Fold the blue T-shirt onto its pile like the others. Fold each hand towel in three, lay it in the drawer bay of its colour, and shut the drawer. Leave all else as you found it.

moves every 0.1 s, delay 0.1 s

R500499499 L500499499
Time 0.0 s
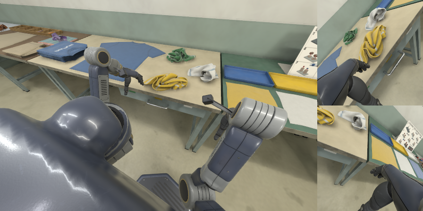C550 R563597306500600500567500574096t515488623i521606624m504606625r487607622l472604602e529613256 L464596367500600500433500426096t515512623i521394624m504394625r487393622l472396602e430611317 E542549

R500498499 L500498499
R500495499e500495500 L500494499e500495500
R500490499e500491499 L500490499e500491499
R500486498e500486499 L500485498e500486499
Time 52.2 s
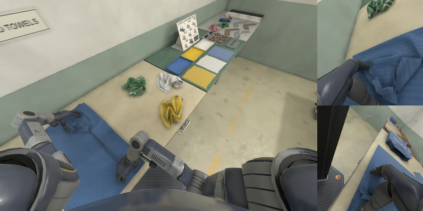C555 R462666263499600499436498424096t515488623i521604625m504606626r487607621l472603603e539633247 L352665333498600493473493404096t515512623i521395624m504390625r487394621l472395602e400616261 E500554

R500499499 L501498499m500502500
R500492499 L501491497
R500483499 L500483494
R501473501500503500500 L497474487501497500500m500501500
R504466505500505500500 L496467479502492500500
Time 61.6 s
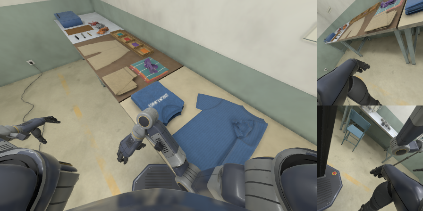C555 R468640279500600500423500436096t515488623i521604625m504606626r487607621l472603603e530630253 L351640307500600500499500400096t515512623i521395625m504393625r487394621l472395602e406623249 E500554

hold
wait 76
Le502501506
Le504502513
Le505502516
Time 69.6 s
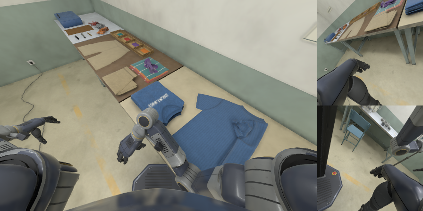C555 R468640279500600500423500436096t515488623i521604625m504606626r487607621l472603603e530630253 L350640307500600500499500400096t515512623i521395625m504393625r487394621l472395602e407623250 E500554

Le505501516
Le505500516
Le505500516
R503499501500501500500t500506502i500494501m500494500r500493500l500494503 L503499499t500488502i500507501m500508501r500508500l500505503
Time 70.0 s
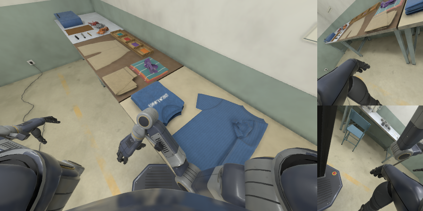C555 R468640279500600500423500436096t515488623i521604625m504606626r487607621l472603603e530630253 L350640307500600500499500400096t515512623i521395625m504393625r487394621l472395602e409623256 E500554

R509495506500505500500t500512502i500488501m500489500r500488500l500490505 L507497500t500483502i500512501m500514501r500513500l500509505
R516491512500510500500t500511501m500489500r500488500l500489505 L514494500500501500500t500485501m500513500r500513500l500509504
R524488519500514500500t500511500i500494499m500489500r500488500l500489503 L521492501500502500500t500490500i500506499m500512500r500513500l500510504
R528486523500516500500t500508499i500493499m500488500r500488500l500488501 L525491501500503500500t500490500i500507499m500512500r500513500l500508503
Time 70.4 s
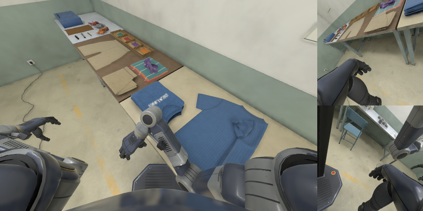C555 R472638282500600500418500442080t515499625i521592627m504596626r487596622l472593608e531631253 L354639308500600500498500400075t515497625i521408626m504406625r487406621l472404607e412624258 E500554

R529486525500517500500t500510500i500491500m500488500r500488500l500489500e511501510 L527492501500503500500t500488499i500509499m500512500r500513500l500513502
R529486525500518500500t500511500i500491500m500488500r500488500l500491499e517502515 L528493501500502500500t500489500i500510500m500512500r500512500l501514501
R529488524500518500500t500511500i500490500m500488500r500489500l500496500e517501514 L529493501500502500500t500491500i500512500m500511500r500505500l500510499
R528490524500518500500t500510500i500489500m500494500r500495500l500497500e515501513 L530494500500502500500t500498500i500511500m500505500r500505500l500502499
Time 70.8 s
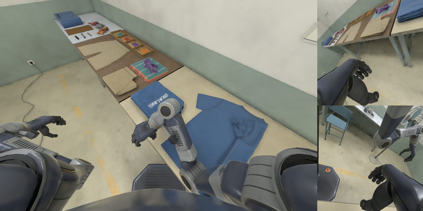C555 R484632294499600500406499466056t515511625i521583626m504581626r488580622l472577609e536631257 L365636308499600500495500400049t515483624i521417625m504421625r487423621l472420610e417627258 E500554

R528490526500518500500t500503500i500494500m500496500r500496500e513499513 L530495499500502499500t500498500i500505500m500503500l500502500
R528491527500517499500t500503500i500496500e511498512 L531496498500503499500l500502500
R528493527500517499500i500497499e508498510 L532496499500503500500t501489498i500504499m500504499
R529494526500518500500t501509499i500495499m500497499e505499508 L533497499500502500500t500498500i500502500m500501500
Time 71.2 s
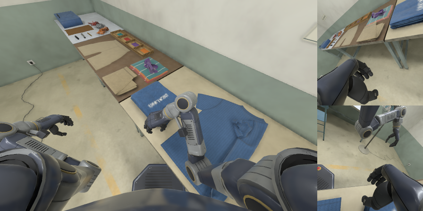C555 R496628305500600500400500493039t515519625i521573626m504573626r488573622l472575609e541631262 L378634308500600500491500400038t515480625i521427626m504427625r487427621l472424609e424630256 E500554

R529495526501518500500t500502500i500501500m500499500 L534498498500502500500t500502500
R529496526501518500500i500502500 L536498498500503500500i500499500
R529496525500517500500m500501500 L536498498t500502500
R529497525500517499500 L537498498500502499500
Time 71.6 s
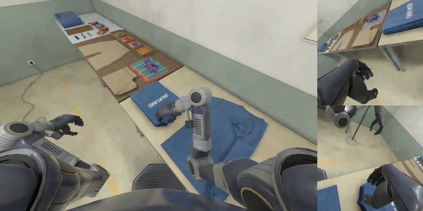C555 R509626317499600500402499520034t515523624i521571625m504571625r488572622l472575609e543631265 L393633308499600500487500401034t515478624i521429625m504428625r487427621l472425609e433632252 E500554

R528499525500518499500 L537499498500503499500
R528500525500518500500 L539499497500503500500
R529501527501518500500 L542499497501505500500
R530502528501517500500 L545500497501507500500
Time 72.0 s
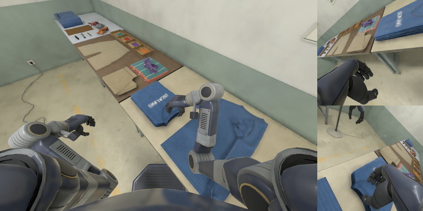C555 R521625329500600499411500546035t515522625i521572625m504572625r488572622l472575609e544630269 L409633307499600500484500401035t515478624i521428625m504428625r487427621l472425609e443634246 E500554

R530502527500516500500 L547502496500508499500
R529503526500515499500 L549504495500508499500
R528504525501515499500 L549504495500507500500
R527505525501514500500 L548504495500507500500
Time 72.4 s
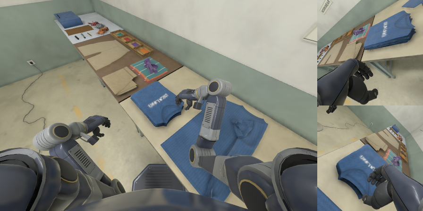C555 R534627341500600499426500567035t515522625i521572625m504572625r488572622l472575609e545628273 L430634306499600500472500404035t515478624i521428625m504428625r487427621l472425609e454633236 E500554

R525506524501513500500 L548505495500507500500
R524507523501514500500 L549507495500507499500
R524508523501514500500 L549508494500506499500
R523509522500513499500 L548508494500506500500
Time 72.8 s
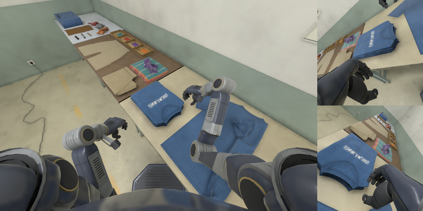C555 R546630353499600500442500581035t515522625i521572625m504572625r488572622l472575609e547626277 L452636304499600500462500407035t515478624i521428625m504428625r487427621l472425609e460629223 E500554

R523510522500513499500 L548508495501507500500
R524511523501514500500 L547509495501507499500
R525513524501515500500 L546511494500507499500
R525515525501515499500 L546512493500508500500e492500496
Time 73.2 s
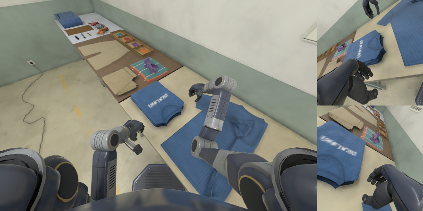C555 R557635363499600500460500592035t515522625i521572625m504572625r488572622l472575609e548625281 L473640302499600500453500412035t515478624i521428625m504428625r487427621l472425609e458625213 E500554

R526516525501516499500 L546513493500509500500e493502501
R526517526501517500500 L543513494500509499500
R524518527500518500500 L537514495500508499500
R522519526500518499500 L530516495500508500500
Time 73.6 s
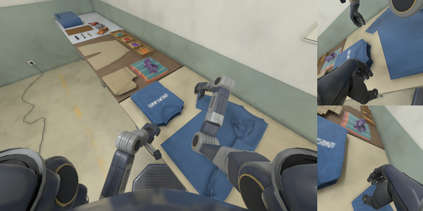C555 R568642375499600500484500599035t515522625i521572625m504572625r488572622l472575609e549622285 L493646299499600500442500418035t515478624i521428625m504428625r487427621l472425609e454626213 E500554

R520521524501518499500 L522517496501509500500
R519524522501518500500 L517519497501510499500
R518529522501518499500 L513524498500509499500
R515530520501516499500 L510525499500508499500
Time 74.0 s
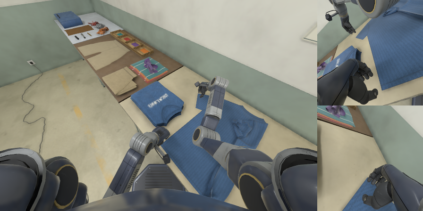C555 R578652386499600499511501599035t515522625i521572625m504572625r488572622l472575609e550618291 L504654298499600500432500427035t515478624i521428625m504428625r487427621l472425609e451627216 E500554

R511524515501513499500 L506520500500507500500
R507515509501509499500 L503513499500505500500
R502506504 L501506499
R499500500501501500500
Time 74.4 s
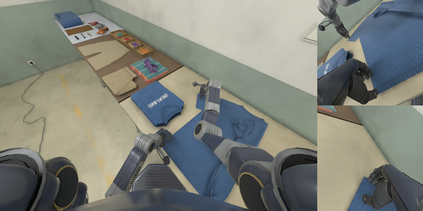C555 R584663393500600499531501595035t515522625i521572625m504572625r488572622l472575609e552615295 L508663298499600500424499435035t515478624i521428625m504428625r487427621l472425609e450628217 E500554

hold
hold
hold
hold
R498500499 L498500499
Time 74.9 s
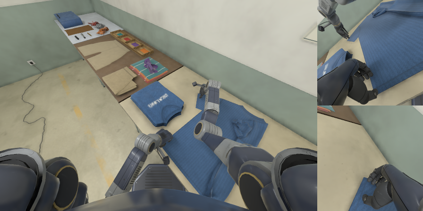C555 R584663394500600500531500595035t515522625i521572625m504572625r488572622l472575609e552615295 L508664298499600500424500435035t515478624i521428625m504428625r487427621l472425609e450628217 E500554

hold
hold
L499499499
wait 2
R499503499 L502504501
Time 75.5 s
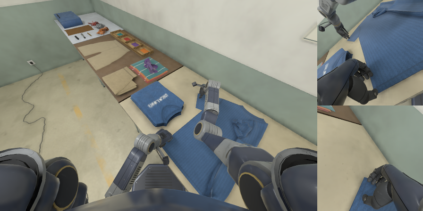C555 R583663394500600500531500595035t515522625i521572625m504572625r488572622l472575609e552615295 L508664298499600500424500435035t515478624i521428625m504428625r487427621l472425609e450628217 E500554

R498507499 L505509503501500499500
R499506499 L504508503
hold
L500500499
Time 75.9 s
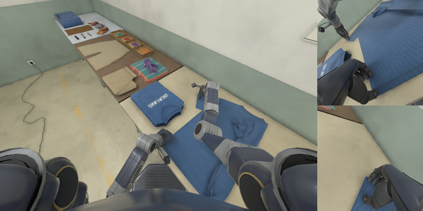C555 R583666394500600500531500595035t515522625i521572625m504572625r488572622l472575609e552615295 L509666299500600501424501435035t515478624i521428625m504428625r487427621l472425609e450628218 E500554

R499499498
hold
hold
R499500500 L500501499
R499502500 L500502499
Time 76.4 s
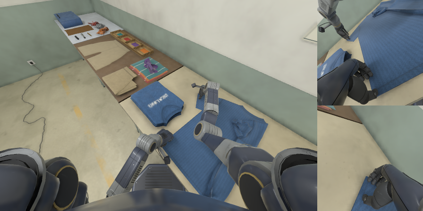C555 R583666393500600500531500595035t515522625i521572625m504572625r488572622l472575609e552615294 L509666299500600501424501435035t515478624i521428625m504428625r487427621l472425609e450628218 E500554

R500502499 L499503499
R500502499 L499503499
R500502499 L499503499
R500503499
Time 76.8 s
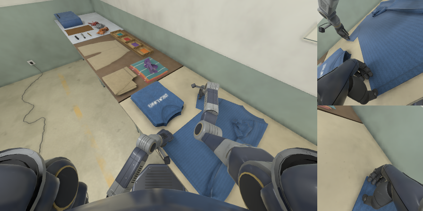C555 R583667394500600500531500595035t515522625i521572625m504572625r488572622l472575609e552615295 L509667299500600501424501435035t515478624i521428625m504428625r487427621l472425609e450628218 E500554

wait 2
Li501500501
Lt500501501
Rt500506499i500496500m500496500r500495500l500495500 L500503500t500496500i500504500m500505500r500504500l500505500
R500504501 L501503501i500506500
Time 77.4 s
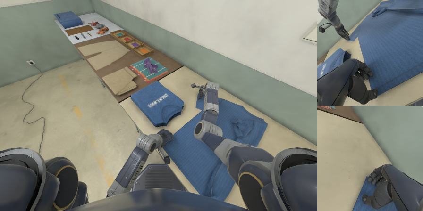C555 R583667394500600500531500595035t515521625i521572625m504572625r488572622l472574609e552615295 L510667300501600501424501435035t515478624i521429626m504429625r487428621l472426609e450628218 E500554

R501504502t500505500i500496500m500496500r500495500l500495500 L502503502t500495500i500506500m500505500r500504500l500505500
R501503502t500503500i500496500m500496500r500495500l500495500 L503503502t500496500i500505500m500505500r500504500l500505500
R501503502t500503500i500496500m500496500 L502503502t500496500r500504500
Rt501504500 L501503501t500496500i500502500r500504500
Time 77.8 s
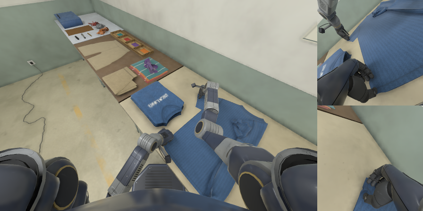C555 R584667396500600500531500595025t514525624i521565625m504565625r488565622l472567609e553614297 L511667301500600501424501435024t515474624i521436626m504436625r488434621l472433609e449629220 E500554

Rt501504500 Lt501497499i500502499r500505500l500504500
Rt501504499i500499500r500496500l500496500 Lt502484495i499509497m500505498r500507500l500507500
Rt502518495i500491498m500496499r500495500l500495500 Lt503474491i499515495m500508497r500506500
Rt503529489i500485495m501492498 Li499512496
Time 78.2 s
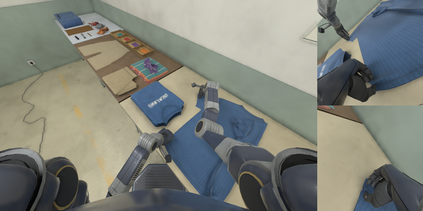C555 R584667396500600500531500595019t515529624i521563625m504563625r488562622l472564609e553613297 L511668301500600501424501435008t516464622i521442624m504440624r487441621l472439609e449629221 E500554

Rt503526490r500498500l500498500 Lt501490497i500507498m500503499r500503500l500502500
Rt502512495i499493497m500496499r500497500l500497500 Lt500496499i500505499m500502500l500502500
R499502499t502517493i499489496m500496499 L500501499t501490496i500509497m500504499r500502500l500502500
R500503501t503521489i499485494m500494498r500497500l501497500 L501502500t503478489i499516494m500508497r500502500l501503500
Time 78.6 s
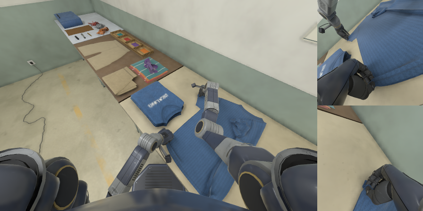C555 R584668396500600501531500595000t516543620i521557623m504557623r488557622l472559609e553614297 L511668301501600501424501435001t516459621i521443624m504442624r487444621l472442609e449629221 E500554

R501503503t504523488i499484494m500493498r500497500l501497500 L502503502t503475488i499517493m500509497r500502500
R501503503t504523488i499483494 L503503503t503475487i499518493r500502500
R501504503t504524487i500482493m500493497r500498500l500498500 L503503502t503474487m501508497r500502500l500502500
R501504501t504525487i500481493r500498500l500498500 Lt504473486i500520492m501509496r500503500l500502500
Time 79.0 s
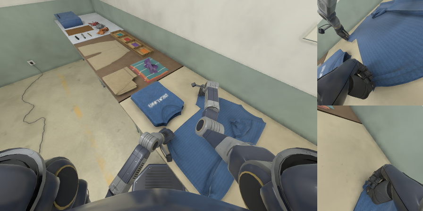C555 R584668398500600501532499595000t515543621i520557624m504554623r488554622l473556609e554612298 L512668302501600501424501435000t516458621i520443625m504444624r487447621l473445609e449630223 E500554

Rt504526487m501493498r500498500l500498500 Lm501510496l500502500
Rm501492497r500498500l500498500 L499503500i502521491r500502500l500502500
Rt505526486i496483492m501491497r500498500l500498500 Lt505472485
Rt505527485r500498500l500498500 Li503521491m500510496r500501500
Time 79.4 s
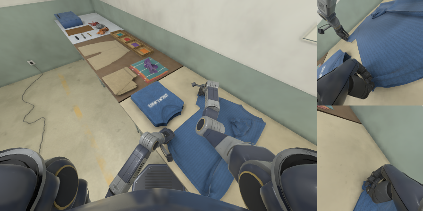C555 R584667398500600501532499595000t515545621i524554624m504554624r488552622l473554609e554612299 L513667302501600501424501435000t514458622i516444625m504446625r487450622l473448609e448630224 E500554

Ri494484493r500498500l500498500 Lt505471485l500501500
Ri492487494m500491496 Li501522491r500501500
Lm501510495r500502500l500501500
Ri492486493m500490496r500499500 Lt503470484i497522490m501511494l500502500
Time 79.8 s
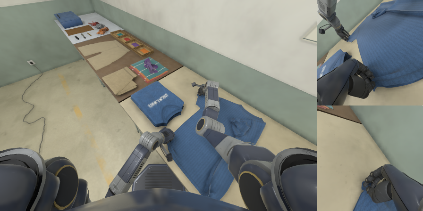C555 R584667398500600501532499595000t515545621i526551624m505554624r488550622l472551609e554612299 L512667302501600501424502435000t517458622i522444626m504446625r487451622l472449609e448630224 E500554

Lm501511495
Li498523490
Rl500499500
Rt504527485 Lt504469484r500501500
Lm501511494l500501500
Lt504468483i498523489e492503507
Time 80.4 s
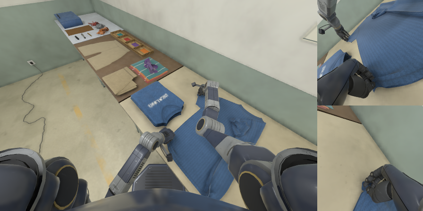C555 R584667398500600501532499595000t515545621i527551624m504553624r488549622l472550609e554612299 L513667302501600501424502435000t516459623i521445626m504447626r487453622l472450609e448630224 E500554

Li498524489e486504511
Le487503511
Le489502510
Lm501511495e490502509
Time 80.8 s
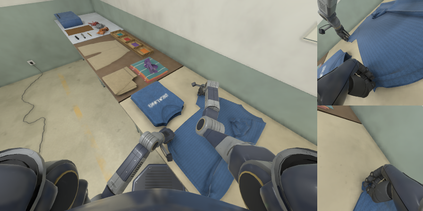C555 R585667398500600501532499595000t515545621i527551624m504553624r488549622l472550609e554612299 L513667302501600501424502435000t517459623i522445626m503448625r487453622l472451609e444631227 E500554

hold
Lt503467482e493501507
Li497525489
Lt505471484i496525489m501504498e493500508
